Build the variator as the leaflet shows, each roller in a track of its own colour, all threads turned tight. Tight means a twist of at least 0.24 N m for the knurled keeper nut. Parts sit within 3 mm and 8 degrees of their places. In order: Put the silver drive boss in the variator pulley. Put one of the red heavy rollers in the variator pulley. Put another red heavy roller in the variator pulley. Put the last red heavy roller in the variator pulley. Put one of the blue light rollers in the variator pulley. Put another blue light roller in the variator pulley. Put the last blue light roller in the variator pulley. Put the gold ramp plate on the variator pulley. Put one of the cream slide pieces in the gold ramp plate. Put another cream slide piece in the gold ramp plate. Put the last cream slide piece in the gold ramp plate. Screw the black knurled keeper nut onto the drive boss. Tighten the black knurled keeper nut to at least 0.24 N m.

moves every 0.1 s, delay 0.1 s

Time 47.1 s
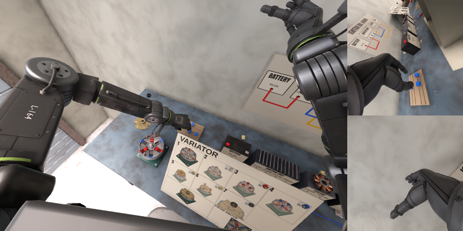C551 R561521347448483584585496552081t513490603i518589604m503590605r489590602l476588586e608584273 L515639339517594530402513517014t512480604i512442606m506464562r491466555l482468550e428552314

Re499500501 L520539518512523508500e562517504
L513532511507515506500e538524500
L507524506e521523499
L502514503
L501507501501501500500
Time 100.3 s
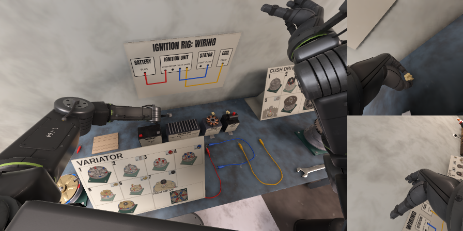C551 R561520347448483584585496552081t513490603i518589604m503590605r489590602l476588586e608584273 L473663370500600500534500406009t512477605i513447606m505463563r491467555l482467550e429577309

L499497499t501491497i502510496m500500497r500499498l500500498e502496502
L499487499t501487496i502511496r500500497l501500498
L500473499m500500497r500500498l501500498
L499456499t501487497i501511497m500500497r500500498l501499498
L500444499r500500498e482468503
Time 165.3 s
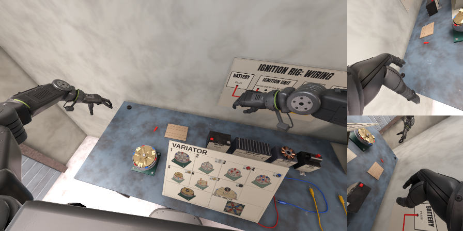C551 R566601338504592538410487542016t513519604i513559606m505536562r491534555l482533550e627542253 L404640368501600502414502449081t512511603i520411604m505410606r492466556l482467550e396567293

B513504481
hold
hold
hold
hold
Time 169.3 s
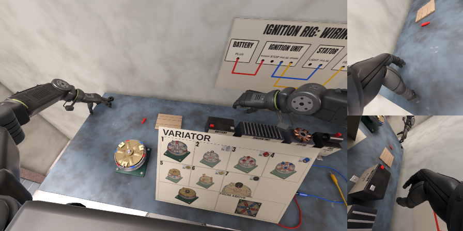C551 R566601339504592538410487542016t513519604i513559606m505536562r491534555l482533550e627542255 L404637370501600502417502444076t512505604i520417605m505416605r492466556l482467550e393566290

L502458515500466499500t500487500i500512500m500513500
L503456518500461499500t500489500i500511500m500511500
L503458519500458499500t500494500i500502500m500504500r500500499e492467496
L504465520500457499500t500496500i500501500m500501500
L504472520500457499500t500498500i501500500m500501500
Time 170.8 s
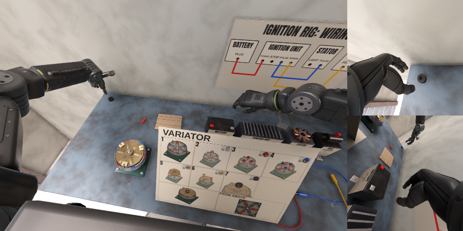C551 R566601339504592538410487542016t513519604i513559606m505536562r491534555l482533550e627542255 L406626394501600500564500423043t512489604i520433606m505432605r492466555l482467550e409553306

L502532507500478501500
L502525502
L501516498500494500500
hold
hold
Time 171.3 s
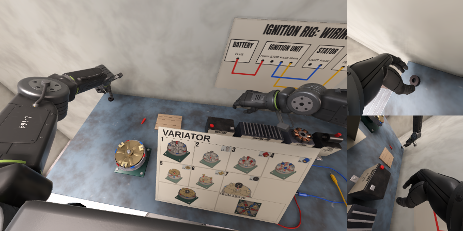C551 R566601339504592538410487542016t513519604i513559606m505536562r491534555l482533550e627542255 L406635396500600500578500437043t512489604i520433606m505432605r492466555l482467550e419562310

hold
hold
hold
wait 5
L500510498
L500519498
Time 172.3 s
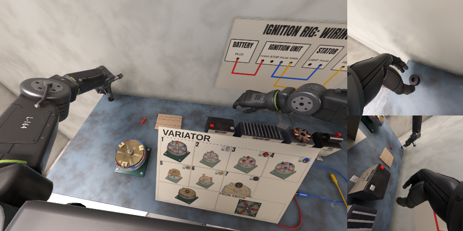C551 R566601339504592538410487542016t513519604i513559606m505536562r491534555l482533550e627542255 L406636396500600500578500437043t512489604i520433606m505432605r492466555l482467550e420563310

L500522498
L500518498
L500510498
L500504498500500500500
L500501498
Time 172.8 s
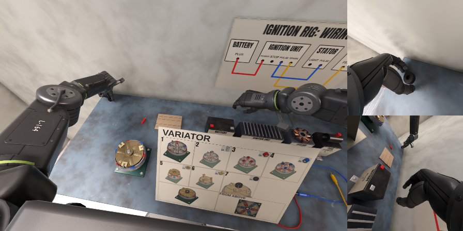C551 R566601339504592538410487542016t513519604i513559606m505536562r491534555l482533550e627542255 L406643396500600500578500437043t512489604i520433606m505432605r492466555l482467550e424568311

hold
hold
hold
L500500498t500497500i500503500m500503500
Lt500495500i500505500m500505500
Li500505500
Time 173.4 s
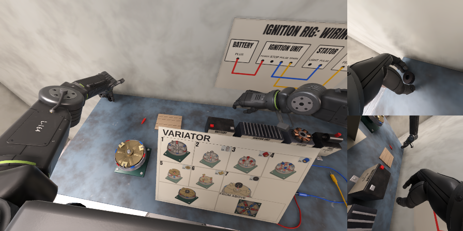C551 R566601339504592538410487542016t513519604i513559606m505536562r491534555l482533550e627542255 L406643396500600500578500437039t512487604i520435606m505435605r492466555l482467550e425569311

Lt500496500i500506500m500505500
Lt500496500i500506500m500505500
L500499498t500496500i500506500m500505500
Lt500496500i500506500m500505500
Lt500501500i500501500m500505500
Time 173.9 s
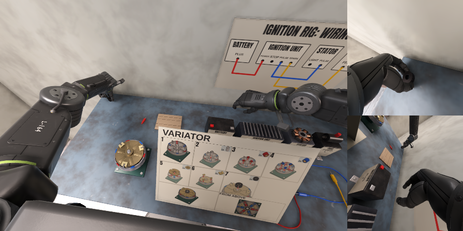C551 R566601339504592538410487542016t513519604i513559606m505536562r491534555l482533550e627542255 L406643396500600500578500437027t512482605i520443606m505442605r492466555l482467550e425569311

Lt500499500i500503499m500501500
L501497498t501491498i499505498m500502498
L501488495t502483496i499508498m500504498r500500497l500500498e490485500
L502478490t501485496i499507498
L505472475t501486497e457463489
L510472459t501486497i499509498m500507498r500500498l501500498
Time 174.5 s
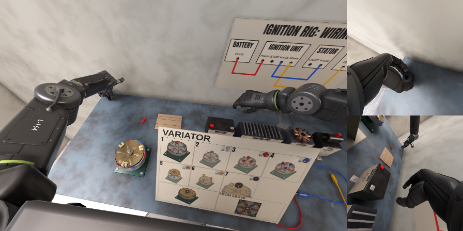C551 R566601339504592538410487542016t513519604i513559606m505536562r491534555l482533550e627542255 L407640395500600500578500437025t512480604i520443605m505443605r492466553l482467548e418562310

L514478445500500500500t502484496i499510497m500508497r500500498
L516486438t502483495i498511497r500500498l500500498
L516493442t502482495r500500498l500500498
L513496453r500500498
L509498469r500500498l500500498
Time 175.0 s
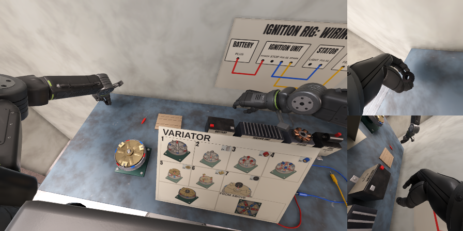C551 R566601339504592538410487542016t513519604i513559606m505536562r491534555l482533550e627542255 L412633377499600501578501437024t512480604i520444605m505443605r492466550l482467545e402553301

L505499483
hold
Lr499499499l500499499
hold
hold
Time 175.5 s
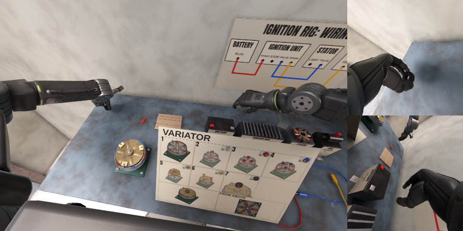C551 R566601339504592538410487542016t513519604i513559606m505536562r491534555l482533550e627542255 L414633370500600500578500437024t512480604i520444605m505443605r491465548l482466543e398551297

R500498498 L500497499e502497502
R500493499e499494502 L500493499r500499499l500499500e502492502
R500486499e499487502 L500486499e502486502
R500478499e500481501 L500478499e501480501
R500471498e500475501 L500470499e500474500
R499467498e500471501 L500466498e500470500
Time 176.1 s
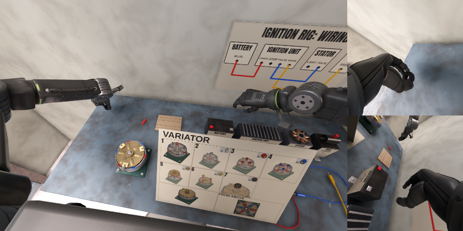C551 R566600339504592538410487542016t513519604i513559606m505536562r491534555l482533550e627542255 L414632370500600500578500437024t512480604i520444605m505443605r491464547l482465543e398551297

R499466498e499469502 L500466498e501469501
R500469499e499470502 L500468499e501470501
R500472499e499472502 L500472499e502473501
R500474499e499474502 L500473499e501475501
R500475499e500476502 L500475499e501476501
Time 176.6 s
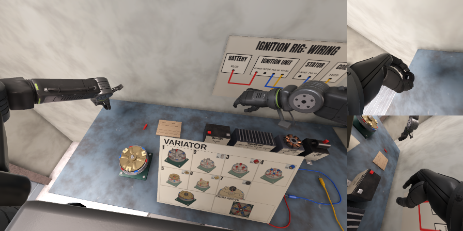C551 R566599339504592538410487542016t513519604i513559606m505536562r491534555l482533550e627542255 L414631369500600500578500437024t512480604i520444605m505443605r491464547l482465543e398550297

R500472499e500474502 L500472499e501474501
R500470498e500471502 L500470499e502472501
R500470498e499469502 L500469499e502470502
R500472498e499471502 L500472499e502472502
R500473499e499473502 L500473499e502474501
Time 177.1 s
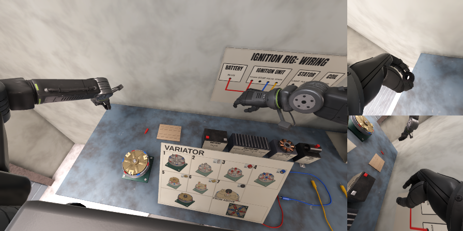C551 R566599339504592538410487542016t513519604i513559606m505536562r491534555l482533550e627542255 L414631370500600500578500437024t512480604i520444605m505443605r491464547l482465543e398550297

R500476499e499476502 L500475499e501476502
R500478499e499479503 L500477499e501478502
R499481499e499478504 L500481498e502478503
Re499483504 L500487498
R500493498
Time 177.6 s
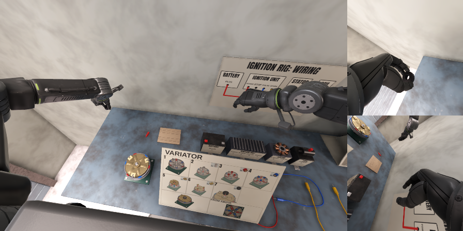C551 R566600339504592538410487542016t513519604i513559606m505536562r491534555l482533550e627543255 L414632369500600500578500437024t512480604i520444605m505443605r491464547l482465543e398551297

R500497498 L500497499
hold
hold
L506501489504506501500e492505492
L513503477508512502500e482509482
L522507463513520504500e476512475
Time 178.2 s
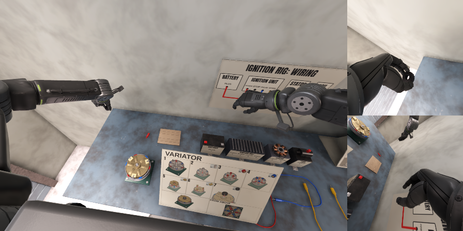C551 R566601339504592538410487542016t513519604i513559606m505536562r491534555l482533550e627543255 L415634368499600501576502435024t512480604i520444605m505443605r491464547l482465543e396552295

L529509452516526506500
L535511444517532507500e475517469
L540512439516535508500e477522468
L542513436513537508500e480525468
L543513435509537508500e483523470
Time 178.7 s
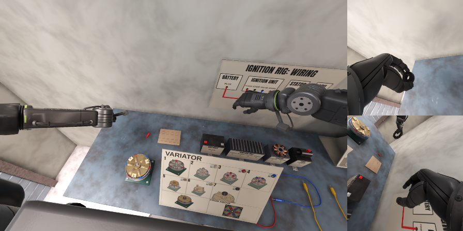C551 R566601339504592538410487542016t513519604i513559606m505536562r491534555l482533550e627543255 L425637353494598521550521416024t512480604i520444605m505443605r491464547l482465543e388557286

L543513435503537507500
L543513435496538507500
L542513437490538506500e491507482
L541513438486537505500
L539514441483536504500
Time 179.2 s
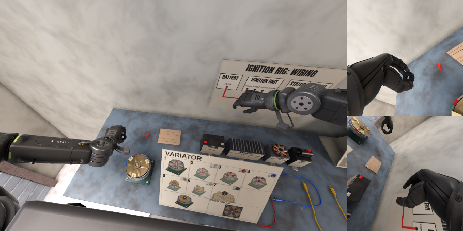C551 R566601339504592538410487542016t513519604i513559606m505536562r491534555l482533550e627543256 L444643326497597524496524403024t512480604i520444605m505443605r491464547l482465543e383564276

L537515444482535503500e499504496
L532518453483530502500
L525520462486524500500
L516519475490516499500
L509516486
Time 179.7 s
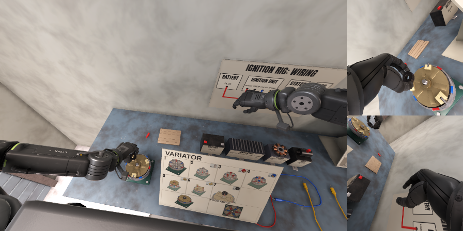C551 R566601339504592538410487542016t513519604i513559606m505536562r491534555l482533550e627543256 L457650307500600504456503410024t512480604i520444605m505443605r491464547l482465543e383566276

L503511493
hold
L500502498
hold
hold
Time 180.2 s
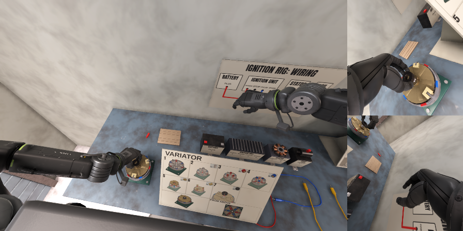C551 R566601339504592538410487542016t513519604i513559606m505536562r491534555l482533550e627543255 L459653304501600500452500412024t512480604i520444605m505443605r491464547l482465543e384567277

hold
hold
hold
L499499500
hold
hold
L500500500
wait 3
L500504498
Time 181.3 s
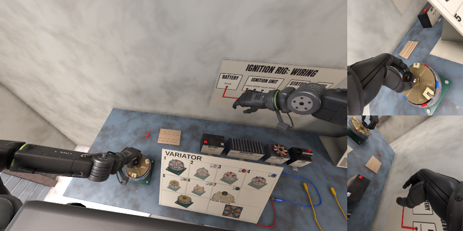C551 R566601339504592538410487542016t513519604i513559606m505536562r491534555l482533550e627543255 L459653305501600500452500412024t512480604i520444605m505443605r491464547l482465543e384567277

L500509498500500499500
L500511498
L501510498
L500506499
hold
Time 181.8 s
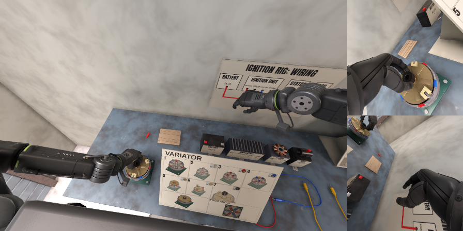C551 R566601339504592538410487542016t513519604i513559606m505536562r491534555l482533550e627543255 L459657304502600500452501412024t512481604i520444605m505443605r491464547l482465543e385569278

hold
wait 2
Le497507490
Le495511484
Le494514480
Le495515479
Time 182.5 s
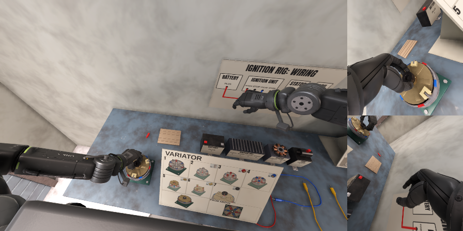C551 R566601339504592538410487542016t513519604i513559606m505536562r491534555l482533550e627543256 L459657304501600500452501412024t512481604i520444605m505444605r491464547l482465543e384572274

Le495514480
Le496514480
Le497513482
hold
hold
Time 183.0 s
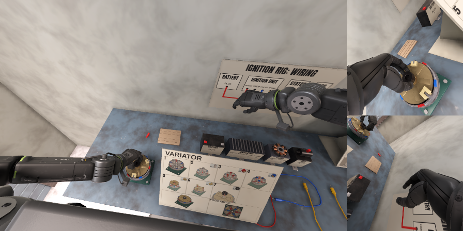C551 R566601339504592538410487542016t513519604i513559606m505536562r491534555l482533550e627543256 L459657305501600500452501412024t512481604i520444605m505444605r491464547l482465543e383577267

hold
hold
hold
L500500498500509501500
L500500498500520502500
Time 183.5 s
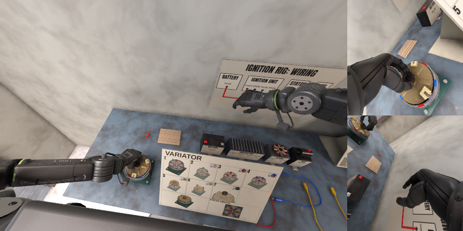C551 R566601339504592538410487542016t513519604i513559606m505536562r491534555l482533550e627543256 L459657305501600500450501413024t512481604i520444605m505443605r491464547l482465543e382577266

L500501498500534502500
L500501498500544501500
L500501497500550500500
L500500498500550499500
L499500500501537499500e509475532
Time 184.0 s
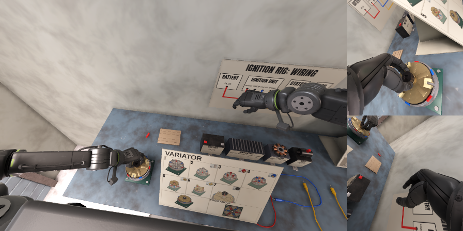C551 R566601339504592538410487542016t513519604i513559606m505536562r491534555l482533550e627543255 L459657304499600499412499453024t510480604i520444605m505442605r491464547l482465543e382570271

L499499501501521499500t506483496i499509498r500499500
hold
hold
hold
Lt501482495i498510497
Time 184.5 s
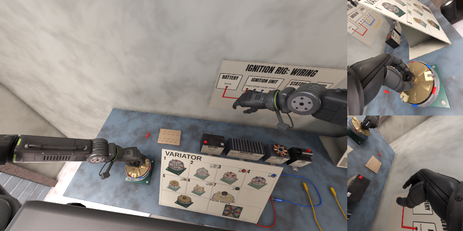C551 R566601339504592538410487542016t513519604i513559606m505536562r491534555l482533550e627543255 L459657304500600500405500470024t514480604i520443606m505443605r492464547l482465543e384565277

L500500498500502500500
L500501498500508500500e504497508
L500502498500517500500e508493516
L499503499500526501500e510495518
L499502499500533501500
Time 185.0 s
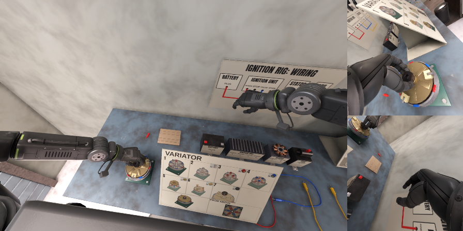C551 R566601339504592538410487542016t513519604i513559606m505536562r491534555l482533550e627543255 L459657304500600500402500480024t513480604i520443606m505443605r492464547l482465543e384564279

L500502499500539500500
L500501499500548499500
L500501499499557498500
L500501499499563498500
L500501499499566499500
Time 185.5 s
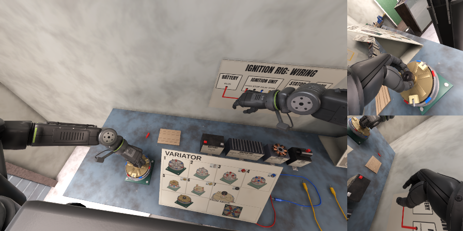C551 R566601339504592538410487542016t513519604i513559606m505536562r491534555l482533550e626543256 L458658304499600501412499547024t514480604i520443605m505443604r492464547l482465543e391567288

L500501499499567500500t500483495i499511497m500507498e538508537
L500501499500567500500
L500501499500567500500e546499539
L500501499500567501500
L500501499500567501500e548496533
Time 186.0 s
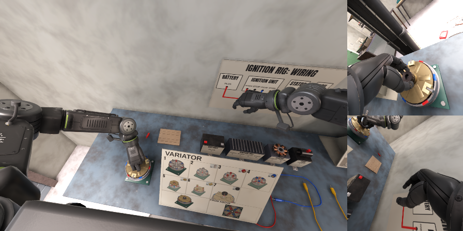C551 R566601339504592538410487542016t513519604i513559606m505536562r491534555l482533550e627543255 L459658304502600501483500598024t514480604i521444605m505444604r492464547l482465543e406568301

L501501499500567501500e551491532
L501501499500567501500e553486530
L500501500500564501500e555480528
L500501500500547501500t498482495
hold
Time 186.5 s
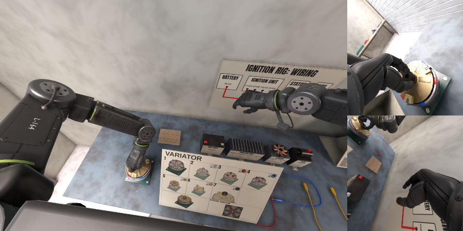C551 R566601339504592538410487542016t513519604i513559606m505536562r491534555l482533550e627543255 L458658304501600500563499578024t514480604i521443605m505443604r492464547l482465543e424562312

L500501500500512501500
hold
hold
hold
Lt499487497i498508498m500506499
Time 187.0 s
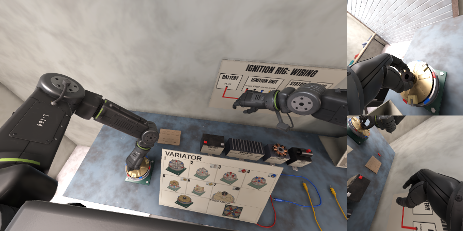C551 R566601339504592538410487542016t513519604i513559606m505536562r491534555l482533550e627543255 L458658304500600499571500571024t513480604i521443605m505443605r492464547l482465543e426561313

L500500499t500496499i499503499m500502499
L500500499501498500500t500501500i500499500m500499500
L500500499501495500500t500501500i500499500
L500500499500487500500t500502500i500499500m500498500
L500500499500476500500t500502500i500498500m500498500
L500500499500460500500t500504500i500496500m500496500e478505491
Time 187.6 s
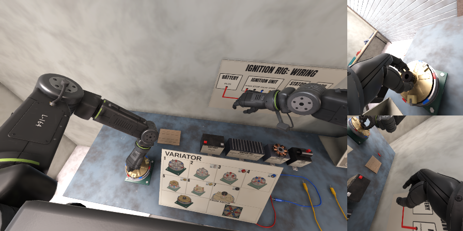C551 R566601339504592538410487542016t513519604i513559606m505536562r491534555l482533550e626543255 L458658304500600500562500578029t513482604i521440606m505440605r492464547l482465543e424562312

L499500499500446500500t500503500i500496500m500497500
L499500499501436499500i500496500r500500501l500500501
L499500499500431499500i499498500m500499500r500502503l500502502
L499500499500429499500r500503504l501502505
L498499499500429499500r500501504l500501503
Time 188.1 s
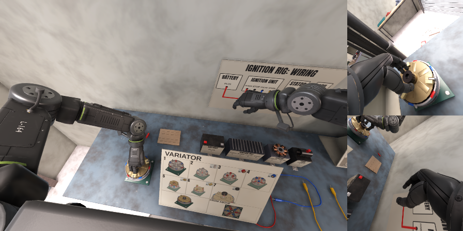C551 R566601339504592538410487542016t513519604i513559606m505536562r491534555l482533550e627543255 L459658304500600500485500599036t512485604i520435606m505437605r492466550l482466545e409565304

L498499500500429500500r500500503
L499499500500429500500t500501501i500501500r500500502l500500501
L499499499500429499500r500500502
L499499499500430499500m501499500l500500501
L499499499501434499500r500500502l500500501e468498461
